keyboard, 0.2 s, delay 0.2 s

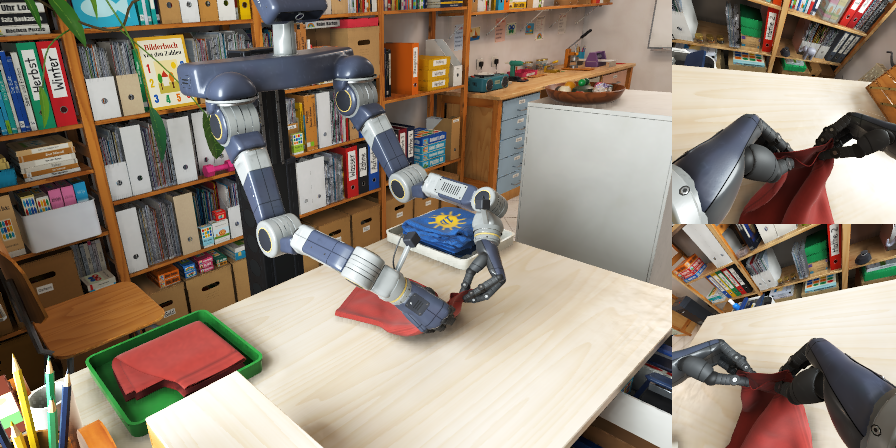R 209 606 959, 48 54 69, 62 35 -70, 0, tips 14 40 125, 20 52 126, 6 52 128, -13 47 122, -28 49 110. L 265 606 1008, -71 63 -31, -62 -35 71, 0, tips 15 -38 125, 22 -51 126, 2 -47 126, -13 -47 122, -27 -49 110. Base. Camera 717, -2 38 92, 100 5 0

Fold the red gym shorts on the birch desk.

R> d4 f12 s6 k1 L> d4 f12 s5 l1
